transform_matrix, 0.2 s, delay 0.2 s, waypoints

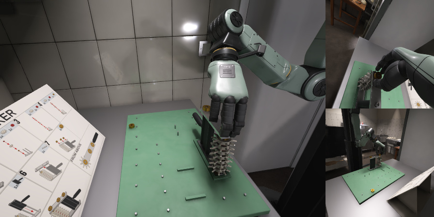R 470 143 189, 0 0 -100, 22 98 0, 28, tips 19 32 149, 31 79 150, 8 80 150, -13 49 79. Base. Camera 631 481 422, 2 -89 -46, -100 0 -4
matrix: -0.977 0.215 -0.002 0.470 0.215 0.977 0.000 0.143 0.002 -0.001 -1.000 0.189; gripper: 0.028; thumb: 0.019 0.032 0.149; index: 0.031 0.079 0.150; middle: 0.008 0.080 0.150; ring: -0.013 0.049 0.079
base: 0.000 0.000 0.000

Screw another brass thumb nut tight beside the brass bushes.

matrix: -0.976 0.220 -0.005 0.470 0.220 0.976 -0.001 0.143 0.004 -0.002 -1.000 0.189; gripper: 0.020; thumb: 0.019 0.038 0.149; index: 0.031 0.075 0.150; middle: 0.008 0.076 0.150; ring: -0.013 0.048 0.079
